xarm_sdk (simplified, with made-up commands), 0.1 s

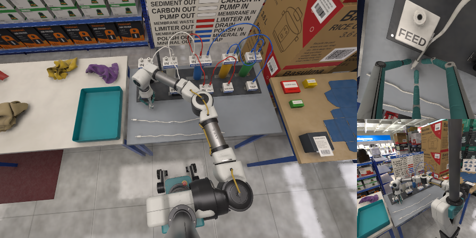R 663 111 782, -2 1 -100, -20 -98 0, 32, tips 0 -23 200, 19 11 200, -19 11 200. Base. Camera 158 -12 1738, 35 -6 -93, -16 -99 0
arm.set_servo_cartesian([663.3, 110.8, 781.8, -179.8, 1.3, -11.3])
arm.set_gripper_position(157)
arm.move_thumb(0.0, -22.8, 199.6)
arm.move_index(19.4, 11.4, 199.5)
arm.move_middle(-19.5, 11.1, 199.8)
base.move(0.0, 0.0, 0.0)

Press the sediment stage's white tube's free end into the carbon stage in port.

arm.set_servo_cartesian([664.1, 110.7, 777.5, -179.9, 1.3, -11.5])
arm.move_thumb(0.0, -23.6, 199.6)
arm.move_index(19.3, 11.4, 199.6)
arm.move_middle(-19.5, 11.0, 199.8)
base.move(0.0, -0.2, 0.0)
